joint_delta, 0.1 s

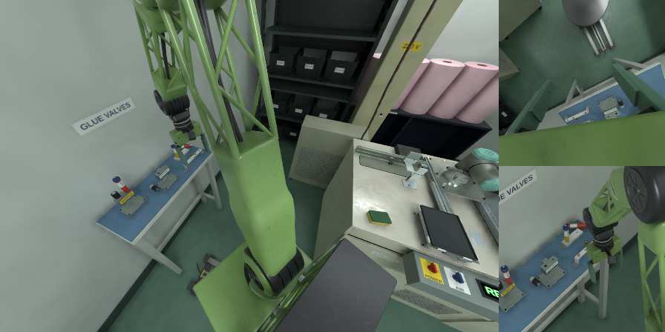R joints 3 17 130 -3 44 -9, 553 -32 382, -19 -3 -98, -16 99 0, 104. Torso joints 816. Base. Camera 0 142 877, 52 -45 -73, -65 -76 0

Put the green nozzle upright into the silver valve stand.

R491541448490523476500
